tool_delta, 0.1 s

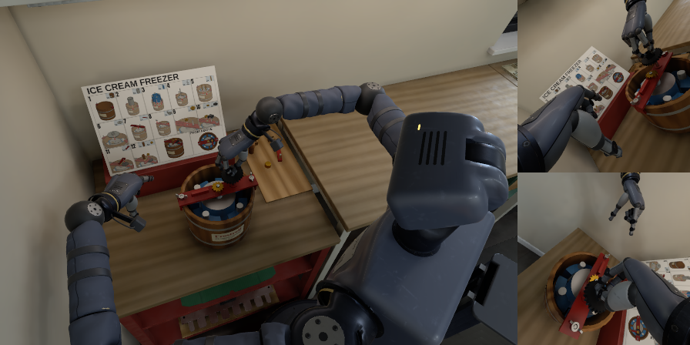R -30 785 630, -2 100 0, -93 -2 -38, 0, tips 19 45 121, 25 52 124, -1 62 127, -10 43 56, -22 42 51. L -265 765 509, 8 94 33, -23 34 -91, 68, tips 15 10 123, 15 -103 124, 6 -43 75, -10 -41 66, -22 -40 59. Base. Camera 1063, 5 78 62, 100 -6 0

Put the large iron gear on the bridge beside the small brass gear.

R498499510501501500500t500524487i496488494m506479489r500499500l501499501 L499500501500500500499t500499500m500501501r500500500l500500499 B500500500
